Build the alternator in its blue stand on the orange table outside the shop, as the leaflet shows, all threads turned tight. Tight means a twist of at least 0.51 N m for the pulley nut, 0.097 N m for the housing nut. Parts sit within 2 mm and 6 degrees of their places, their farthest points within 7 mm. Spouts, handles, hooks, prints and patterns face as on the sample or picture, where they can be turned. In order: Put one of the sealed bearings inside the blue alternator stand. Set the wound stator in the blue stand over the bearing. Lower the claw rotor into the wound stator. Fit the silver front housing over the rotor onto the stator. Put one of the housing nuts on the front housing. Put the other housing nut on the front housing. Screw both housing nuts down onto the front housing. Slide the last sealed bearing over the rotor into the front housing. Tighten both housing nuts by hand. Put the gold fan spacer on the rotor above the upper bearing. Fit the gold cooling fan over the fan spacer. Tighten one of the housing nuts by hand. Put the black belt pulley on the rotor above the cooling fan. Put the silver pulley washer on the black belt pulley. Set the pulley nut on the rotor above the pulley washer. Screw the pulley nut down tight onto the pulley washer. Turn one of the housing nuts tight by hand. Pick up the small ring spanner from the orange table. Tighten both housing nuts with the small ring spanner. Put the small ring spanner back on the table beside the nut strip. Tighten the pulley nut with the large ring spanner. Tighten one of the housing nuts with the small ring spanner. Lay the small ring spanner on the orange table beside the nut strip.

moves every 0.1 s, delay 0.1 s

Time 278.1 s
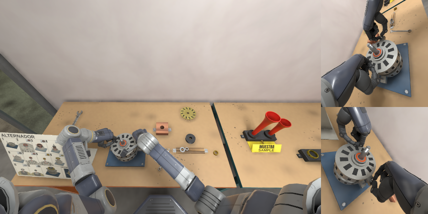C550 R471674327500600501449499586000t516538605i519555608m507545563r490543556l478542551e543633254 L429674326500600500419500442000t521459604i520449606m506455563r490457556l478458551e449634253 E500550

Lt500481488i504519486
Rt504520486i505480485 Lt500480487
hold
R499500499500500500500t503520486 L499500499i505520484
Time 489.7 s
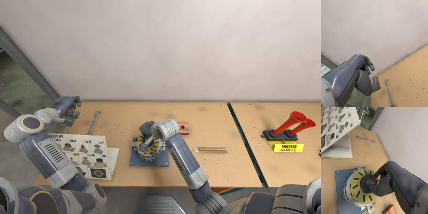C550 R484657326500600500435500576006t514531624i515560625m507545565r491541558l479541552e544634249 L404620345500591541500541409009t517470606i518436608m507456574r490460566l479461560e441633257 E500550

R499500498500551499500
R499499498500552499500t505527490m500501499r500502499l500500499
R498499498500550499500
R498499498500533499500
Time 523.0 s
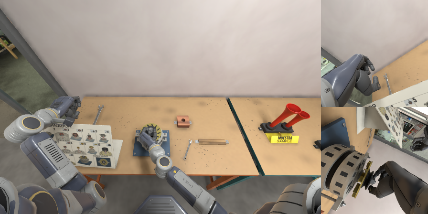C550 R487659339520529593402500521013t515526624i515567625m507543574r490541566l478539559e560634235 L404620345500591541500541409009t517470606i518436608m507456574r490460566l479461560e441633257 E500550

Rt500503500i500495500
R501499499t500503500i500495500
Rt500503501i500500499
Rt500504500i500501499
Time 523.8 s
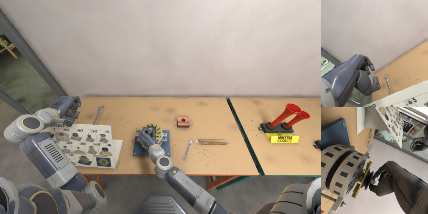C550 R487659339520529593402500521005t515532624i516561625m507543573r490541564l479539558e560634235 L404620345500591541500541409009t517470606i518436608m507456574r490460566l479461560e441633257 E500550

Rt505536482i508463479m500500497r500500497
Rt503528488i506469485m500500497r500500497l500500498
Rt502521492i504476490m500500497r500500497l501501498
Rt502517494i504480493m500500497l501501498
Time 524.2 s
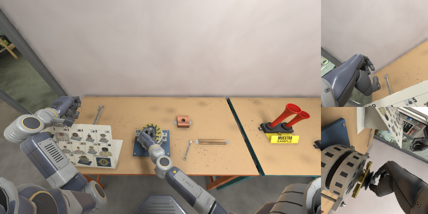C550 R487659339520529593402500521005t515532624i516560625m507543569r490541561l479539555e560634235 L404620345500591541500541409009t517470606i518436608m507456574r490460566l479461560e441633257 E500550

Rt502520493i502477491m500500497r500501497l500501498
Rt500524491i500473488m500500497l500500498
Rt501531487i502468484m500500497r499501498l500501498
Rt502535484i503465481m500501498l500501499
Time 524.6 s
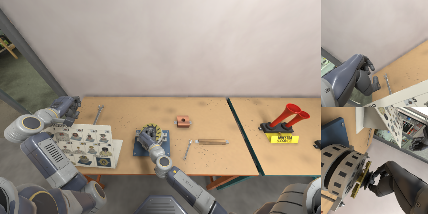C550 R487658340520529594402499521006t517531624i519560626m507543565r491541557l479541552e560634236 L404620345500591541500541409009t517470606i518436608m507456574r490460566l479461560e441633257 E500550

R502501499500500500500t504538481i506462478r499501499
Rt506540479i508461476m500501499
Rt505537482i507463479r500501499
Rt504529487i506470485m500501499r500501499l500501499
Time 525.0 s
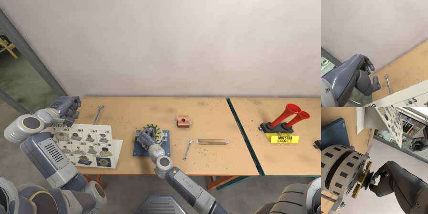C550 R487659339520529593402500521006t515532624i516560625m507545563r490542556l478542551e560634235 L404620345500591541500541409009t517470606i518436608m507456574r490460566l479461560e441633257 E500550

Rt503522492i504477490m500501498r500501498
Rt504525491i505474489m500500499r500501499
Rt504529488i505470486
Rt504533485i505467482m500500501
Rt505536482i508463479
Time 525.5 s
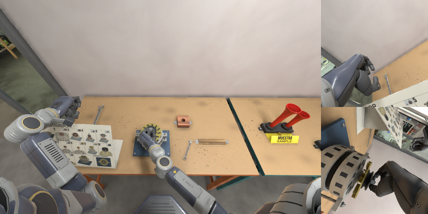C550 R487659339520529593402500521006t515532624i516560625m507545562r490543555l478543550e560634235 L404620345500591541500541409009t517470606i518436608m507456574r490460566l479461560e441633257 E500550

Rt506539479i509460476r500500501
hold
R501500499500502500500t506539480
R500500499500507500500t505532485i507466482r500500499
R499500500500513500500t505531486i507466483
R498500500500516500500t504525490i505473488
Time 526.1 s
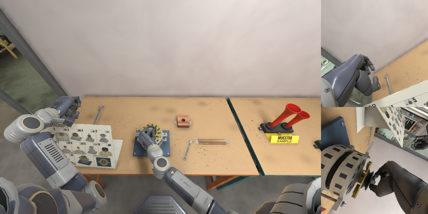C550 R487659339526529592404500528006t515532624i516560625m507545562r490543555l478543550e559634237 L404620345500591541500541409009t517470606i518436608m507456574r490460566l479461560e441633257 E500550

R498499500500516501500t503520493i504478491
R500499500500510501500t503519494i503481493
R501499499500504500500t503520493
Rt504523491i504480492
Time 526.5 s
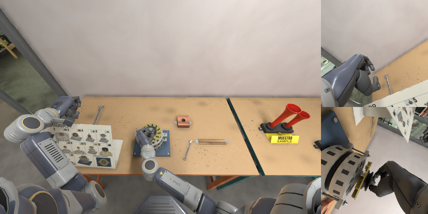C550 R486659339542530586410499544008t515530624i516559625m507545562r490543555l478542550e555635243 L404620345500591541500541409009t517470606i518436608m507456574r490460566l479461560e441633257 E500550

Rt505528489i505476490
R502500499500501500500t505533485i505470485r500500501l500499501
R501500499500507500500t505536483i506467483
R500499500500513500500t507540480i508464480
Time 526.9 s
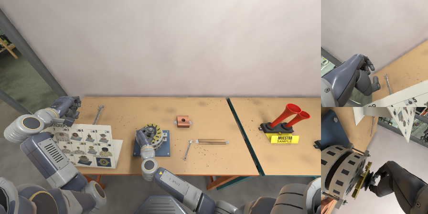C550 R486659339543530585411499545007t515530624i516559625m507545562r490543556l478542551e554635244 L404620345500591541500541409009t517470606i518436608m507456574r490460566l479461560e441633257 E500550

R500500500500510500500t507541479i508462478
Rt506539480i507465480
R502499498t506534485i506472487r500500499l501501499
Rt506533486i505473488
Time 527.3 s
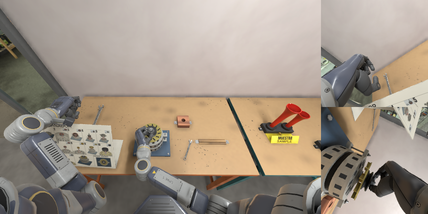C550 R486659340552530580416499554007t514530624i516558625m507545562r490543556l478542551e551634248 L404620345500591541500541409009t517470606i518436608m507456574r490460566l479461560e441633257 E500550

R502499499500502500500t506536484i506470485
R501500499500508500500t507539481i507466482
R500500500500513499500t508542477i508463478l500499501
R501499500500510499500
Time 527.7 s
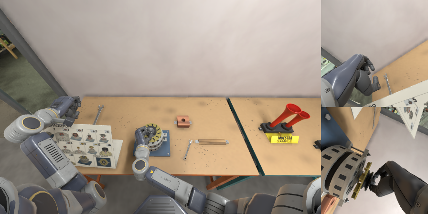C550 R486659340557530577420499560007t514530624i516559625m507545562r490543555l478542550e549634249 L404620345500591541500541409009t517470606i518436608m507456574r490460566l479461560e441633257 E500550

R502499499500505500500t508542478
R502499498i508464479
hold
R502499498500500500500
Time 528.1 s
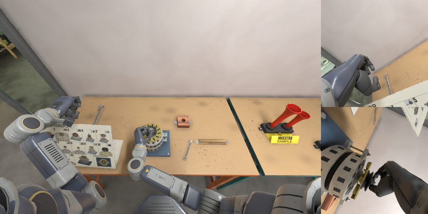C550 R486659340561529574423499564007t515530624i516558625m507545562r490543555l478541551e546634252 L404620345500591541500541409009t517470606i518436608m507456574r490460566l479461560e441633257 E500550

R503499498500496500500
R504500497500491500500
R504500497500488500500
R504500497500489500500
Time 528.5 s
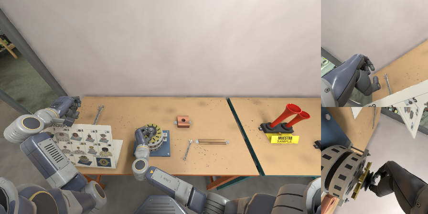C550 R486659339553530579417499556007t515530624i516559625m507545562r490543555l478541551e549634249 L404620345500591541500541409009t517470606i518436608m507456574r490460566l479461560e441633257 E500550

R503500499500499500500
R500500500500510500500
R499500501500517500500
R499499501500518500500
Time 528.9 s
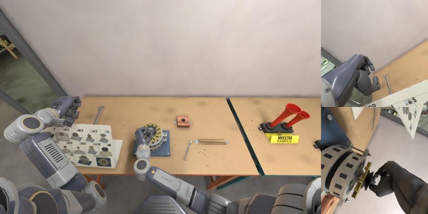C550 R486659340555530578419499558006t515531624i516560625m507545562r490543555l478541551e550634249 L404620345500591541500541409009t517470606i518436608m507456574r490460566l479461560e441633257 E500550

R500499500500513500500t507537482i507465482
Rt508541478i508463479
hold
hold
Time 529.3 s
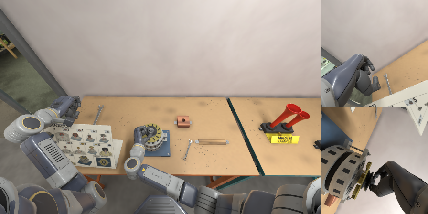C550 R486659340565530570427499569007t514530624i516559625m507545562r490543555l478541551e543633254 L404620345500591541500541409009t517470606i518436608m507456574r490460566l479461560e441633257 E500550

R503499498500496500500
R503500498500490499500
R504500497500487499500t509542477
R504499497500489500500
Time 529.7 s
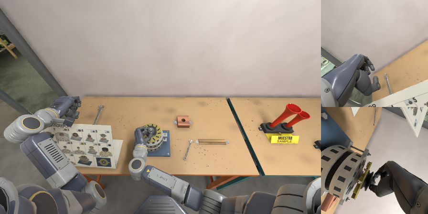C550 R486659340558529576420500561007t515531624i516559625m507545562r490543555l478541551e546634252 L404620345500591541500541409009t517470606i518436608m507456574r490460566l479461560e441633257 E500550

R502500499500499500500
R500500501500510500500
R499500501500516500500t507540478
R499500501500516500500
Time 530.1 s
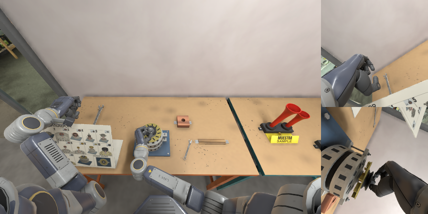C550 R486659340560530575422500563006t515532624i516560625m507545562r490543555l478541551e547634251 L404620345500591541500541409009t517470606i518436608m507456574r490460566l479461560e441633257 E500550

R500499500500511500500
R501499499
hold
hold
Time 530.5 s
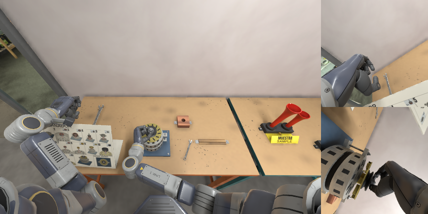C550 R486659340568530567430500571007t515530624i516559625m507545562r490543555l478541551e541632256 L404620345500591541500541409009t517470606i518436608m507456574r490460566l479461560e441633257 E500550

hold
R502499498500496500500
R503499498500490500500
R504500497500488500500
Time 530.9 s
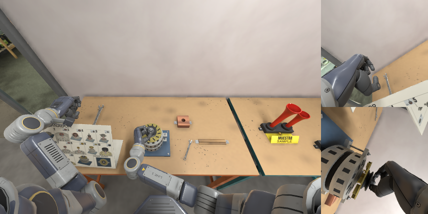C550 R486659340564530571426500567007t515531624i516559625m507545562r490543555l478541551e543633255 L404620345500591541500541409009t517470606i518436608m507456574r490460566l479461560e441633257 E500550

R503500497501489500500
R502500499501499500500
R500500501500511500500
R499500502500517500500
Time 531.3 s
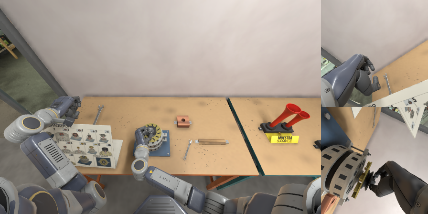C550 R486659340558529576420499561006t515532624i516560625m507545562r490543555l478541551e548634250 L404620345500591541500541409009t517470606i518436608m507456574r490460566l479461560e440633257 E500550

R499499501500517500500t508538480i508465481
R500499500500511500500t508539480i507464481
Rt509542478i508463480
Ri508464480
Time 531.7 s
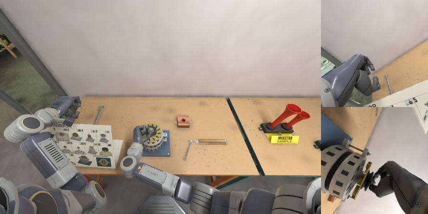C550 R486659340570529565433499574008t515529624i516559625m507545562r490543555l478541551e539632257 L404620345500591541500541409009t517470606i518436608m507456574r490460566l479461560e441633257 E500550

hold
R502500498500501500500t508540480i507467483
R503500498500494500500t507534485i505473488
R504500497500487500500t507529488i504478491
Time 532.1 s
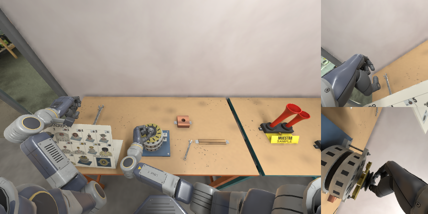C550 R486659340569529566431499572008t515529624i516559625m507545562r490543555l478541551e539632257 L404620345500591541500541409009t517470606i518436608m507456574r490460566l479461560e441633257 E500550

R505500497500483500500t507526490i503482493
R505500497500484500500t506523492i502483494
R503500498500490500500t505521493i502484495
R502500499t505518494i503484495
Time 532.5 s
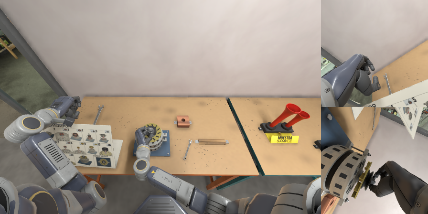C550 R486659340552530580416499555007t516532624i515561626m507545562r490543555l478541551e550634249 L404620345500591541500541409009t517470606i518436608m507456574r490460566l479461560e441633257 E500550

Rt505517495
Rt504516495i502484495
Rt503512496i501488496
Rt501504499i500496499
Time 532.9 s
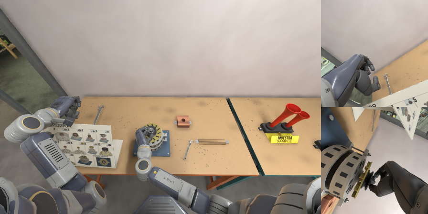C550 R487659340551530581415499553007t516531624i515561626m507545562r490543555l478541551e551635248 L404620345500591541500541409009t517470606i518436608m507456574r490460566l479461560e441633257 E500550

Rt500499500i500501500
Rt500498500i500502500
R501498500t501497500i500503500
R501489499t501496500i500504500
R501479498t501488500i500513499m500499505r500498504l500499504
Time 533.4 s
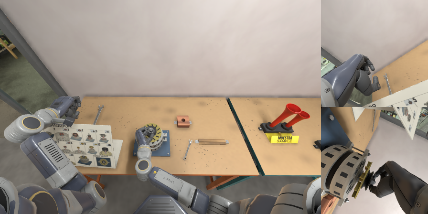C550 R486659340551530581416500554011t515529624i515564626m507545562r490543555l478541551e551635248 L404620345500591541500541409009t517470606i518436608m507456574r490460566l479461560e441633257 E500550

R500476497497500502500t500481500i500519499m500497506r500499503l500499503
R498476495493500505500t499485500m499498507r500498506l501498506
R497474494489500508500m499500506r500499504l501500503
R496473492486500509500m500501505l500500503
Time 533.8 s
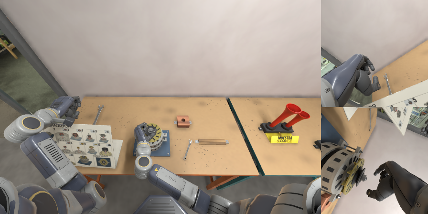C550 R486650339550535579416499554036t515512624i515582625m507543569r490541560l478540555e551635248 L404620345500591541500541409009t517470606i518436608m507456574r490460566l479461560e441633257 E500550

R496473491484500510500r500500502l500500502
R496474491484500510500m500500502r500500502l501499502
R496474491484500510500r500500502l501500501
R496475492484500510500r500500502l500500501
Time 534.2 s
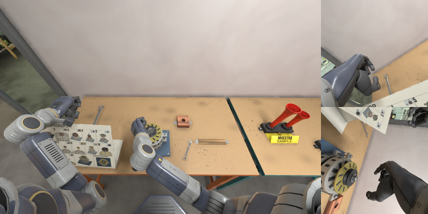C550 R484639335543559568416500554040t515509624i515584625m507544574r490540564l479539558e547634252 L404620345500591541500541409009t517470606i518436608m507456574r490460566l479461560e441633257 E500550

R497480493487500508500l500500501
R498486494491500506500
R500492497
R501497499499500501500r500500501
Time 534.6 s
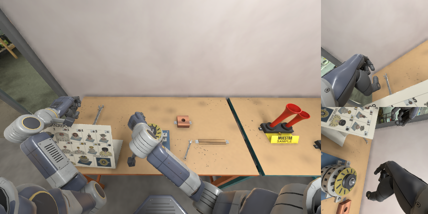C550 R482631332535576555415500553040t515509624i515584625m506543574r490540565l479539560e542632257 L404620345500591541500541409009t517470606i518436608m507456574r490460566l479461560e441633257 E500550

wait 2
Ri500502501
Rt500495501i500507501
Rt500488501i500514500
Rt500483499i500517498
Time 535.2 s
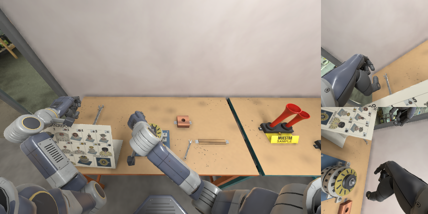C550 R481631332534576555415500553043t515507624i515587626m506543574r490540566l479539560e542632258 L404620345500591541500541409009t517470606i518436608m507456574r490460566l479461560e441633257 E500550

Rt500485498i500513498
hold
hold
hold
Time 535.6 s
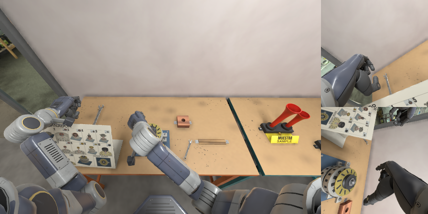C550 R481631332534576555415500553071t515488623i515605624m506543574r490540566l479539560e542632258 L404620345500591541500541409009t517470606i518436608m507456574r490460566l479461560e441633257 E500550

hold
R507501500498502503500t500513502i500492502 L513501498498501500500t500499500i500501500
R514502502495504505500t500516500i500489501 L527504498496502501500
R522503505493506507500t500514498i500488501 L539506498494504501500
R527504506491508509500t500509493i500489494 L544507498493505501500
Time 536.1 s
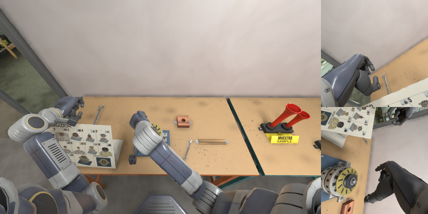C550 R484632332533579551417498556056t515499625i515597626m506543574r490540566l479539560e543632257 L409621345501592538498538408008t518470606i518436608m507456574r490460566l479461560e442633256 E500550

R528505507490509510500t501511486i500488487 L546507499493505501500
R527506507490508510500t501510485i501488483 L546508499493504501500
R527505507491508510500t501511490i501490489 L545508498493504501500
R528506506491508509500t501511495i501490495 L545508498493505501500
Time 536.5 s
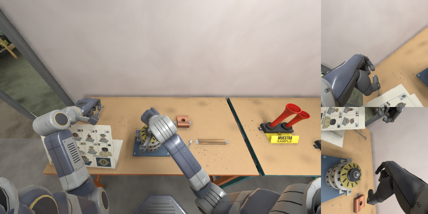C550 R495634335526590535425496566032t516514611i516580612m506543574r490540566l479539560e545633256 L428625344501596528491528404008t518469606i518437608m507456574r490460566l479461560e445634253 E500550

R527507506490509509500t501510498i501491499 L545509498492505501500
R524508506491508509500t501509500i501489500 L545510498492505501500
R519509505492507508500t501506500i501495500 L540515498493505501500
R514511503493506507500i500496500 L534520498493504501500
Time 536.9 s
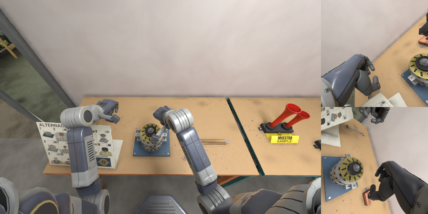C550 R505638338516597519434496575014t517526606i517567608m506543574r490540566l479539560e547633255 L447629343501599517484517403008t518469606i518437608m507456574r490460566l479461560e446634253 E500550

R511512503495504505500t500498500i500498500 L526524497494503501500
R510513502497503503500t500499500 L518525497496503500500
R508514501498503503500t499498500 L512527497497503500500
R506515501497503503500t500503498i501495498m500500499r500500499l500500499 L509529497497502500500
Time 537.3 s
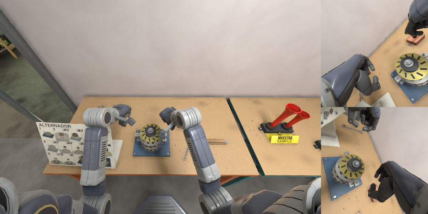C550 R510643339509599510440497580010t518528607i518564608m506543574r490540566l479539560e548634254 L459639342501600508479508403008t518469606i518437608m507456574r490460566l479461560e447634250 E500550

R504515501497502503500t500502500i500499500m500500501r499500500l500499500 L507530497497502500500
R504516501498502502500t500504499i500497499m500500499r500500499l500500499 L506530497497502501500
R503517501498502502500t500501501i500502501m500500501r500500501l501500500 L506528498497502501500
R503517500497502503500i500502500 L506526497497502500500
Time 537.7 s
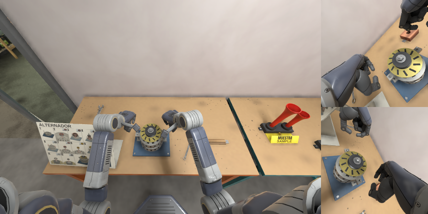C550 R512650340506600506443498582006t517531606i518561608m506543574r490540566l478539559e549634252 L462653341500600503476502403008t518469606i518437608m507456574r490460566l479461560e447635246 E500550

R503516500498503503500l500500501 L505523498
R503516500498503503500 L504521499
R503515500498502502500 L504519499
R503513501498502502500r500500499 L504516499
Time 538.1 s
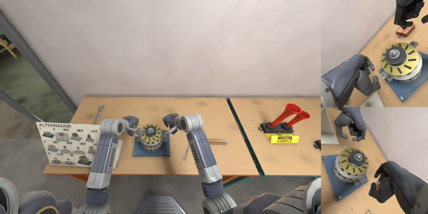C550 R513658340502600502446499584007t517531607i518563608m506543575r490540567l479539560e550634250 L464663341500600500474500403008t518469606i518437608m507456574r490460566l479461560e448635243 E500550

R502507500 L502509499
hold
hold
hold
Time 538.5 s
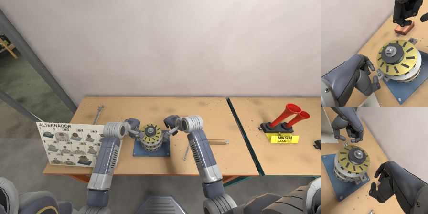C550 R514661340500600500448500585007t517531607i518563608m506543575r490540566l479539560e550634249 L465668341500600500474500403008t518469606i518437608m507456574r490460566l479461560e448635242 E500550

hold
hold
R499500499 L500499498
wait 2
L500499499
hold
R500499499 L500500499
L500504499500501500500
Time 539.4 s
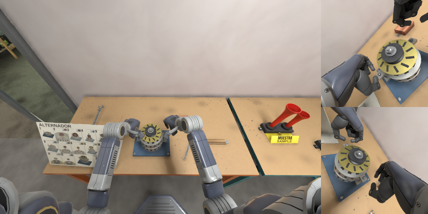C550 R514661340500600500448500585007t517531607i518563608m506543575r490540566l479539560e550634249 L465668341500600500474500403008t518469606i518437608m507456574r490460566l479461560e448635241 E500550

L501509499500502500500
L501510500501503500500
L501509500
L501507499500501501500
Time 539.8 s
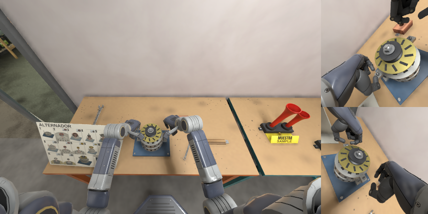C550 R514661340500600500448500585007t517531607i518563608m506543575r490540566l479539560e550634249 L465671341500600500471500404008t518469606i518437608m507456574r490460566l479461560e448635241 E500550

L501505499
L500503499
L500501499
hold
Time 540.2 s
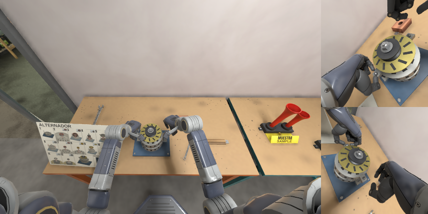C550 R514661340500600500448500585007t517531607i518563608m506543575r490540566l479539560e550634249 L466673341499600500470500405008t518469606i518437608m507456574r490460566l479461560e448635241 E500550

hold
L500500499500500499500t500496500i500505500
hold
Lt500496500i501506500
Li501506500
